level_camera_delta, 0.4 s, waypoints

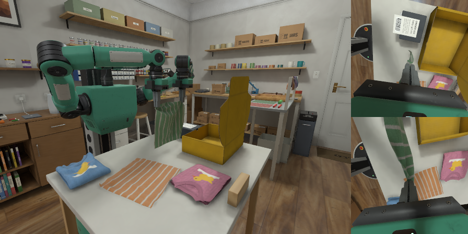R -89 137 779, 1 100 0, 79 -1 -62, 2. L 37 141 939, -1 100 0, 78 1 -62, 2. Base. Camera 401, 0 25 97, 100 0 0

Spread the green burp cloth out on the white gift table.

R510491492500500500499 L510492493500500500499 B500500500
